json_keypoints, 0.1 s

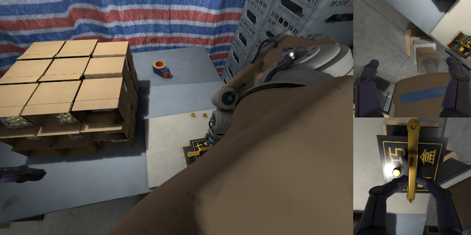R 115 -349 173, -1 1 -100, -79 61 2, 11, tips 0 -14 146, 0 14 147. L 254 128 578, 0 0 -100, 0 -100 0, 126, tips 0 75 146, 0 -74 147. Base. Head -48 56. Camera 61 -55 804, 37 -42 -83, -74 -67 0
{"right": {"points": [116.4, -350.7, 292.6, 127.6, -358.9, 172.4, 102.9, -339.6, 172.8], "thumb": [0.0, -14.2, 145.8], "index": [0.0, 13.7, 146.8]}, "left": {"points": [253.7, 127.7, 697.9, 253.6, 54.7, 577.9, 253.6, 200.8, 577.9], "thumb": [0.0, 74.6, 146.0], "index": [0.0, -74.0, 146.6]}, "base": [0.0, 0.0, 0.000], "head": [-0.839, 0.977]}

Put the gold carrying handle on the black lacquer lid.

{"right": {"points": [116.3, -350.6, 292.1, 130.7, -361.2, 171.8, 99.6, -337.1, 172.4], "thumb": [0.0, -20.3, 145.7], "index": [0.0, 19.7, 146.8]}, "left": {"points": [253.7, 127.7, 697.8, 253.6, 54.6, 577.8, 253.5, 200.7, 577.7]}}
